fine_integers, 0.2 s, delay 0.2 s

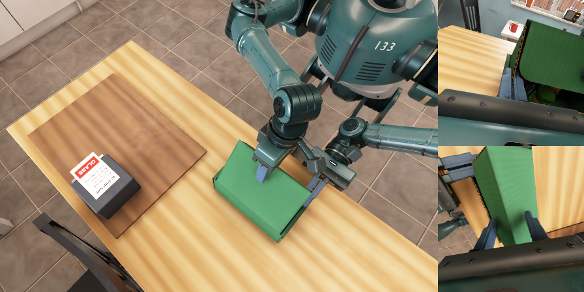R 542 28 156, 18 0 -98, 98 -2 18, 52. L 528 130 93, 97 0 -22, 1 -100 3, 2. Base. Camera 786 123 741, -32 -33 -89, -66 75 -4
54179,2848,15561,21533,21074,1940,5230,52845,12969,9299,24444,403,19502,217,0,0,0

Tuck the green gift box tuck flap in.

54823,2802,14867,21955,21357,1353,5197,52927,13017,9196,24508,470,19393,32,-11,-13,1
